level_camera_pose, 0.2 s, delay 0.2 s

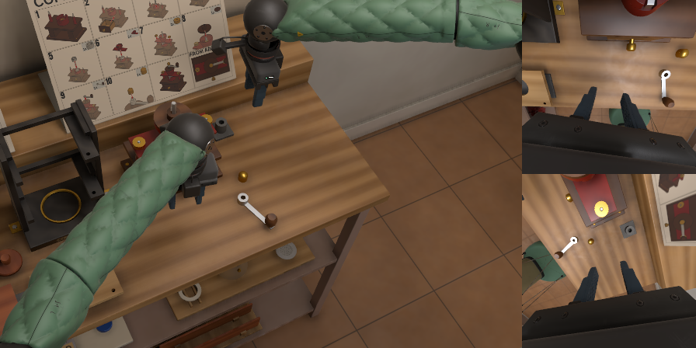R 117 1062 949, 0 100 0, -33 0 95, 41. L -11 1160 732, -1 100 0, 96 1 29, 44. Camera 2065, 10 82 57, 99 -12 0
R529765487500600500467500595041 L497790433499600500596501529044

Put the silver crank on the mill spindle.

R549770495500600500467500595041 L514799446500600500589500546044
